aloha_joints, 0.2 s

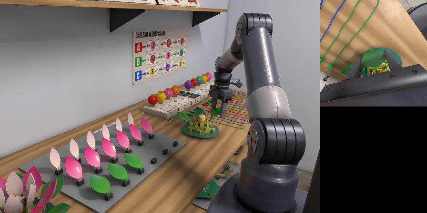R joints 55 52 63 1 66 64, 384 -455 82, 1 2 -100, -87 50 0, 55. Torso joints 470. Base. Camera -26 664 525, 51 -79 -34, -83 -56 4
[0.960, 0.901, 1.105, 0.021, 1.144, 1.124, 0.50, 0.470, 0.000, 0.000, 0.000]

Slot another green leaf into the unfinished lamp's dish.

[0.958, 0.915, 1.115, 0.015, 1.113, 1.130, 0.45, 0.470, 0.000, 0.000, 0.000]
